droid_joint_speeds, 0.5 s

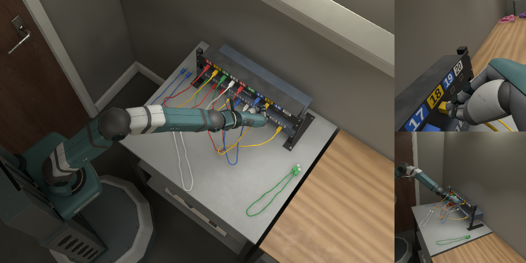R joints 26 40 85 -8 67, 765 -299 1014, 79 24 -57, 29 -96 0, 0, tips 14 42 125, 23 45 124, 6 44 68. Torso joints 573. Base. Camera 130 -672 2480, 25 30 -92, 75 -66 -1

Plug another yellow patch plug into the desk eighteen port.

[0.02, -0.01, 0.00, 0.00, 0.00, 1.00, 0.000, 0.003, -0.001, 0.002, -0.004, -0.004, 0.000, 0.000, -0.004, 0.000, 0.001, 0.000, 0.009]
